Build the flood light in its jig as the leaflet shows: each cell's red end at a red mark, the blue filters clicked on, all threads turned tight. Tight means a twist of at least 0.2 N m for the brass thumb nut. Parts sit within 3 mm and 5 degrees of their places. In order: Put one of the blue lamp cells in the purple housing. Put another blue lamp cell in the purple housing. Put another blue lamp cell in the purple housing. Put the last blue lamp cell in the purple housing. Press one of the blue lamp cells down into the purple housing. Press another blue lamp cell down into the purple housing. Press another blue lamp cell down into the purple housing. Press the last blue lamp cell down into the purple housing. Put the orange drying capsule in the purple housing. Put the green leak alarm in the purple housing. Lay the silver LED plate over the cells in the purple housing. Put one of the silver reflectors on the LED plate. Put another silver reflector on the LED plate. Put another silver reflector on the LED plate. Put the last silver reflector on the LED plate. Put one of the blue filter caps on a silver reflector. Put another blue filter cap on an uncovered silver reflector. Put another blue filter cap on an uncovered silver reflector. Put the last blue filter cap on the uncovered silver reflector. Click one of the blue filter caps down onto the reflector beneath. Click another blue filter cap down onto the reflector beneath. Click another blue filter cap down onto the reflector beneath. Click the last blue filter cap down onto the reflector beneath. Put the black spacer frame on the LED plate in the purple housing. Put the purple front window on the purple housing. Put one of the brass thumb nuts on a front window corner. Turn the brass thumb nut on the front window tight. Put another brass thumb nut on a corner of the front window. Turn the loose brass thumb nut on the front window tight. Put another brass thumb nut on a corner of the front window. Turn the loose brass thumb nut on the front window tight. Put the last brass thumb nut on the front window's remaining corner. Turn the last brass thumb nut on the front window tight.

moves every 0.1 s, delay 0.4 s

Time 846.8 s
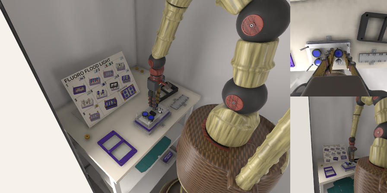C541 R516676433501600500566500575033e543512401

hold
hold
hold
hold
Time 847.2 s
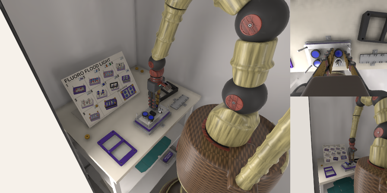C541 R516678433501600500566500575033e542513402

R501499499500500501510
R501498499500500501508
hold
hold
R501498499
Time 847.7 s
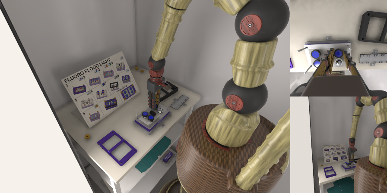C541 R516678433501600500566500575033e542513402

R501495499
R501487499
R501478502500500500504
R501475516
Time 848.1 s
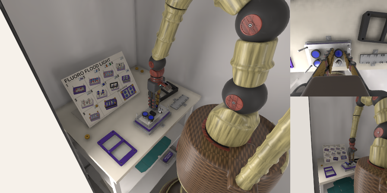C541 R516678433500600499566500575037e542513402

R502478533
R501486550
R498493559
R495499562
